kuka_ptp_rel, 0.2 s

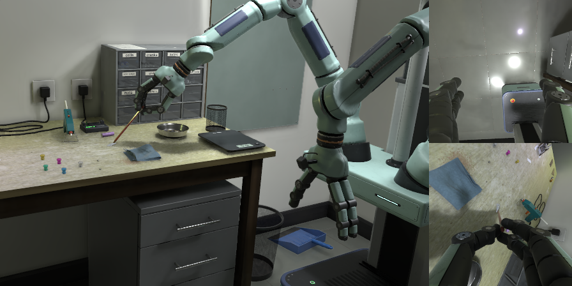R joints -5 22 -26 99 -59 24 65, 700 -519 131, 55 -35 -75, 46 -62 63, 0, tips 0 -8 176, 15 10 177, -15 3 175. L joints -20 30 -21 102 -28 59 83, 581 235 34, 0 0 -100, 0 -100 0, 152, tips 0 92 177, 15 -91 178, -15 -91 178. Torso joints 318. Camera 1405 999 532, -53 -80 -29, -84 54 6

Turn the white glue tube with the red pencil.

R: PTP_REL {A1 -0.17, A2 -0.06, A3 -0.15, A4 0.19, A5 -0.16, A6 -0.07, A7 0.24}
